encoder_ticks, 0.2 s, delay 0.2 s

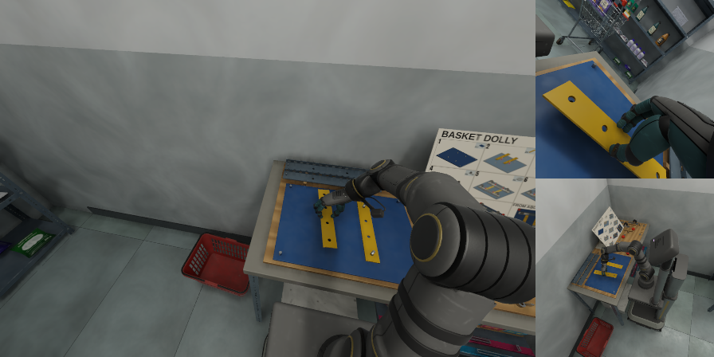R joints 15 17 8 107 39 67 -116, 428 60 951, 1 1 -100, -1 100 1, 26, tips 11 21 104, 19 58 105, 6 61 106. Torso joints 521. Base. Head 11 45. Camera 20 175 1495, 69 14 -71, 19 -98 0
2214,2236,2142,3269,2486,2807,728,26,11,21,104,19,58,105,6,61,106,521,0,0,2048,2175,2560

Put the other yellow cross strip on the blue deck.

2219,2232,2141,3284,2501,2792,722,11,15,49,93,18,46,101,5,47,100,521,0,0,2048,2175,2560
